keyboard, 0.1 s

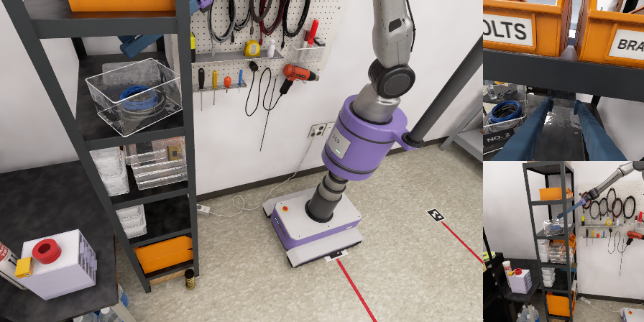R -336 394 880, -80 50 -33, -38 0 92, 73. Camera 1119, 7 72 69, 99 -10 0

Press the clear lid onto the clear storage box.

> f13 w1 z40
